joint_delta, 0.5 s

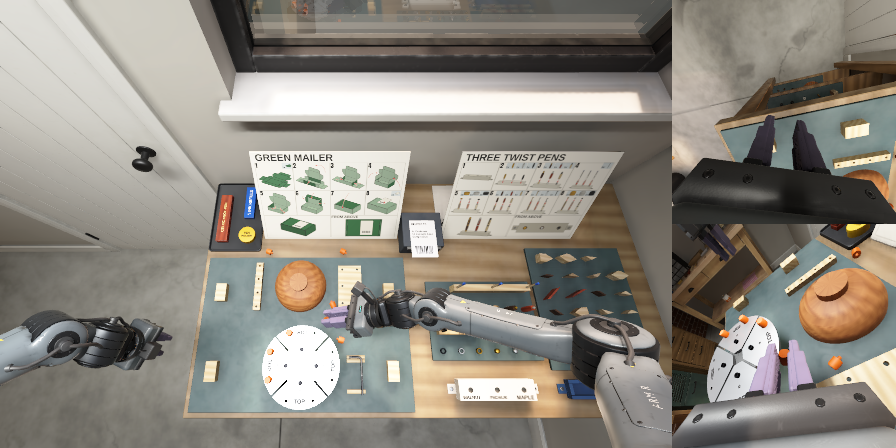R joints 34 35 -96 87 -15 11 -129, 282 19 958, -5 84 -53, 91 -18 -38, 16. L joints 25 82 -80 112 -39 -25 -6, 219 431 991, 0 0 -100, 92 -40 0, 27. Torso joints 786. Base. Head 0 69. Camera 216 0 1813, 36 0 -93, 0 -100 0

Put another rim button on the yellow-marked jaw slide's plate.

R460457429438673612255484 L501501500502499500501500 T499
